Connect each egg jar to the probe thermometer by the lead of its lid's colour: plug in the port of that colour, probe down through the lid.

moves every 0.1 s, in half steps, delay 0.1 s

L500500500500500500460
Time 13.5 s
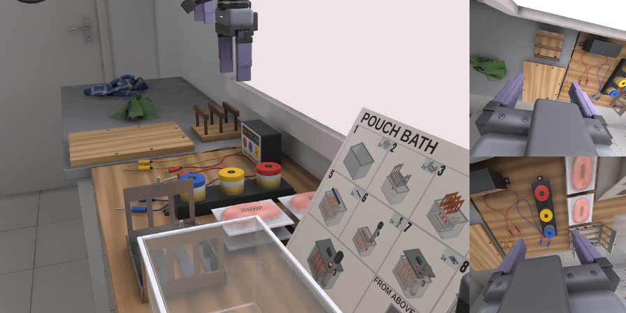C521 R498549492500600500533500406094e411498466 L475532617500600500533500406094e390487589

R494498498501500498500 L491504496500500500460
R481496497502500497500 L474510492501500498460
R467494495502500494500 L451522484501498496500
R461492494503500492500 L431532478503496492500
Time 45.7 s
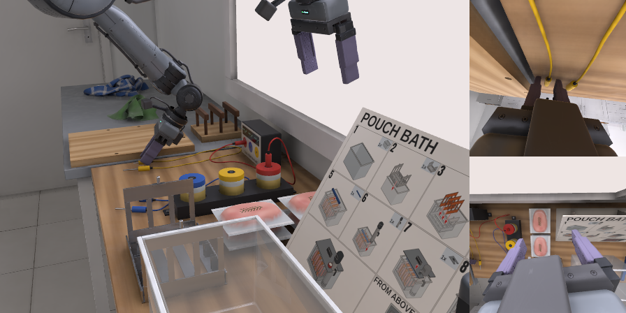C521 R539542451524596514550500413094e452500392 L434618554439579490517500401028e414507536

hold
hold
L500500500500500500472
hold
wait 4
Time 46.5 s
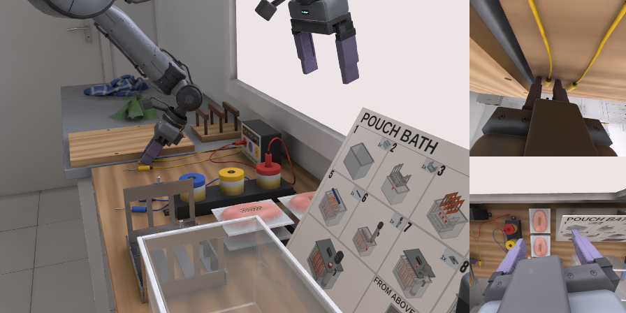C521 R539542451524596514550500413094e452500392 L434619554439579490517500401012e414507536

hold
hold
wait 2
L503486499497502501500
L508470498491510499500
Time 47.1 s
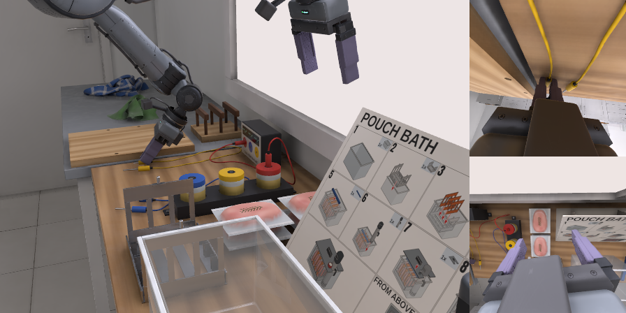C521 R539542451524596514550500413094e452500392 L434617554439579489516499401011e413507536

L515460495481526492500
L520456494470540483500
L526456493464556474500
L534460491460568466500
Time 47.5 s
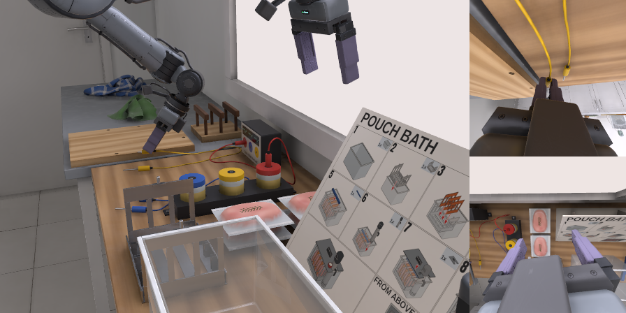C521 R539542451524596514550500413094e452500392 L439608553447584490485479403011e405506532

L542468487462574463500
L546476485468578462500
L546484485472580462500
L548490486478582461500
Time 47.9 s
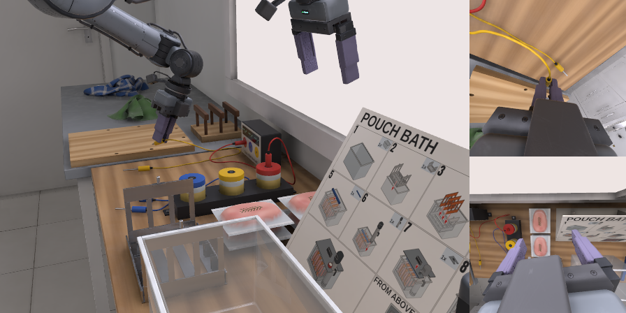C521 R539542451524596514550500413094e452500392 L448602550468594494427471438011e398505534

L549494484485584461500e462472576
L548498481491584463500e468464585
L549502480497584465500e479460589
L550504483503586463500e491460587
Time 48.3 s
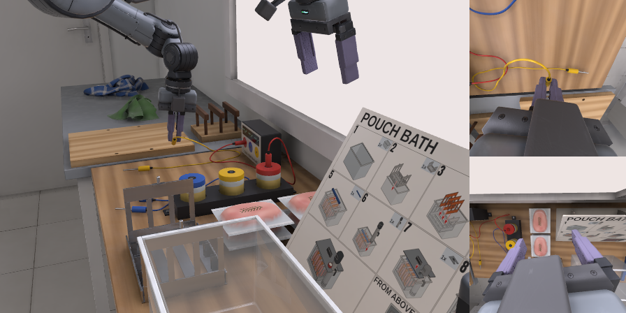C521 R539542451524596514550500413094e452499392 L458601547490599499401490490011e393500547

L550504483510586463500e500464577
L551502484519584464500e511472563
L556502484525584466500e523482549
L558502485531582468500e531492533
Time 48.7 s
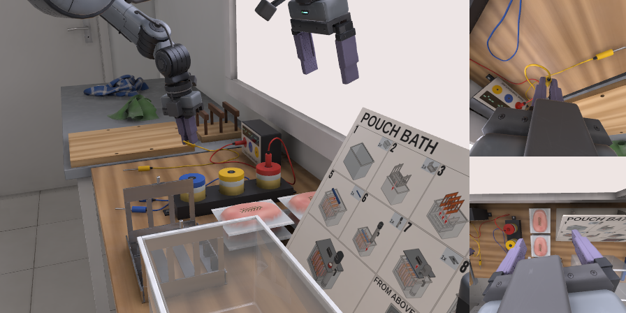C521 R539542451524596514550500413094e452500392 L471602542521598507422513561011e395492566

L563504489540576469500
L570508488544568466500
L585522498539546466500
L592534513529524467500
